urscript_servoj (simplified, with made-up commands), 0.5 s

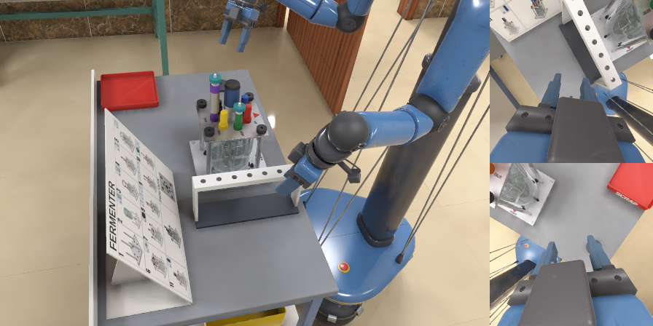R joints 24 1 113 23 -101 -57, 474 -299 230, 33 27 -90, 64 -77 0, 60. L joints 24 2 111 23 -101 -57, 480 298 229, 33 -28 -90, -65 -76 0, 40. Torso joints 834. Base. Camera 778 896 959, -21 -66 -72, -97 24 7
right: servoj([0.4240, 0.0251, 1.9651, 0.4044, -1.7659, -0.9882])
right: rq_move(91)
left: servoj([0.4154, 0.0400, 1.9440, 0.4031, -1.7648, -0.9969])
left: rq_move(147)
set_torso([0.834])
set_base([0.000, 0.000, 0.0000])

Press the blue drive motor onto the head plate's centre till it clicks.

right: servoj([0.4290, 0.0253, 1.9614, 0.3997, -1.7652, -1.0021])
left: servoj([0.4145, 0.0399, 1.9442, 0.4023, -1.7645, -0.9963])
set_base([0.000, 0.000, -0.0003])
